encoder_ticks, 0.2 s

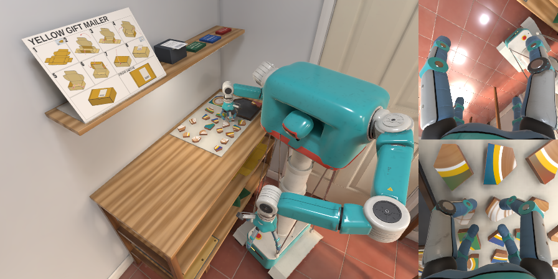R joints -45 12 51 126 45 -104 -8, -4 -541 883, 0 4 -100, 84 -55 -3, 49, tips 0 -31 123, 31 0 123, 0 31 123, -31 0 123. L joints 71 38 -78 92 -101 79 -23, 461 139 952, 0 0 -100, 0 -100 0, 126, tips 0 73 123, 73 0 123, 0 -73 123, -73 0 123. Torso joints 557. Base. Camera 851 364 1797, -45 -60 -66, -77 63 -5
1535,2183,2633,3478,2565,865,1953,49,0,-31,123,31,0,123,0,31,123,-31,0,123,2856,2485,1163,3090,897,2951,1791,126,0,73,123,73,0,123,0,-73,123,-73,0,123,557,0,0,2048

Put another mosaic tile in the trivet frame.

1570,2254,2515,3483,2533,897,2003,49,0,-31,123,30,0,123,0,31,123,-31,0,123,2856,2485,1163,3090,896,2951,1791,126,0,73,123,73,0,123,0,-73,123,-73,0,123,558,0,0,2048
